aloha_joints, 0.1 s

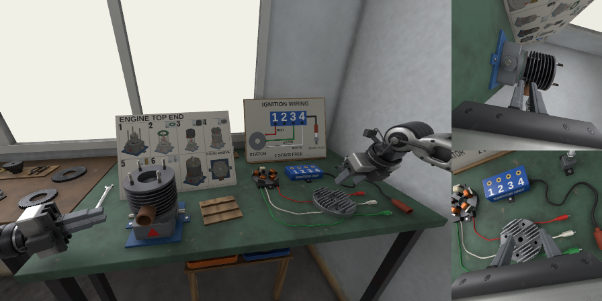R joints 86 71 -81 84 -97 68 16, 550 -443 94, 48 2 -88, -1 -100 -3, 52. L joints 14 46 -2 84 -47 72 9, 480 269 88, 35 -94 0, 0 0 100, 13. Torso joints 351. Base. Head -6 24. Camera 132 -9 408, 91 -9 -41, -10 -100 0
[0.250, 0.802, -0.036, 1.468, -0.827, 1.263, 0.157, 0.11, 1.505, 1.231, -1.409, 1.471, -1.698, 1.180, 0.271, 0.47, 0.351, 0.000, 0.000, 0.000, -0.099, 0.427]

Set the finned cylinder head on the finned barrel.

[0.250, 0.801, -0.037, 1.466, -0.828, 1.264, 0.155, 0.11, 1.551, 1.210, -1.458, 1.505, -1.773, 1.242, 0.491, 0.47, 0.352, 0.000, 0.000, 0.000, -0.099, 0.428]
